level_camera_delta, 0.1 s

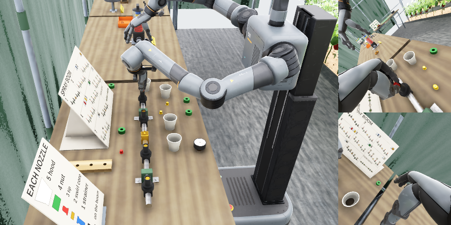R -138 629 1535, 0 100 2, -98 0 -19, 96, tips 17 -13 122, 29 106 123, 6 107 125, -18 107 121. L -107 749 1263, 0 100 -1, -10 -1 -100, 2, tips 17 -37 123, 24 -58 125, 6 -53 124, -14 -43 57. Base. Camera 1716, 1 57 82, 100 -2 0

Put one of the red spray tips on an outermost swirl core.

R500500500t500500500 L500501500500500500498t501492498i500506498m500504498r500500500 B500500500
